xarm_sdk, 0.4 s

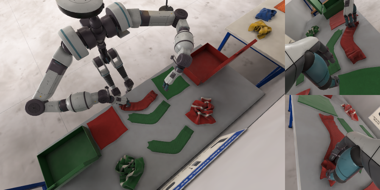R 439 -126 842, 2 2 -100, 64 77 3, 31, tips 22 30 153, 30 81 155, 6 82 154. L 590 252 990, 0 1 -100, -20 98 1, 45, tips 21 -25 153, 30 -90 154, 6 -91 154. Base. Camera 948 -192 1988, -38 20 -90, 59 80 -7
right.set_servo_cartesian([439.1, -126.1, 842.2, 178.3, -0.2, 140.5])
right.set_gripper_position(220)
right.move_thumb(21.6, 30.3, 153.3)
right.move_index(29.8, 81.1, 154.7)
right.move_middle(5.9, 81.8, 154.0)
left.set_servo_cartesian([590.3, 251.6, 990.0, 179.6, 0.4, -168.4])
left.set_gripper_position(319)
left.move_thumb(21.3, -25.4, 153.0)
left.move_index(29.9, -90.4, 154.5)
left.move_middle(6.1, -90.6, 154.3)
base.move(0.0, 0.0, 0.0)

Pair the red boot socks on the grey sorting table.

right.set_servo_cartesian([442.9, -122.4, 840.0, 178.5, -0.2, 140.5])
right.set_gripper_position(123)
right.move_thumb(21.6, 37.8, 153.4)
right.move_index(29.8, 73.1, 154.6)
right.move_middle(5.9, 75.0, 155.0)
left.set_servo_cartesian([590.5, 251.6, 989.9, 179.6, 0.3, -168.4])
left.set_gripper_position(321)
left.move_thumb(21.6, -25.1, 152.8)
left.move_index(29.9, -89.8, 154.3)
left.move_middle(6.1, -90.5, 154.3)
base.move(0.1, 0.0, 0.0)
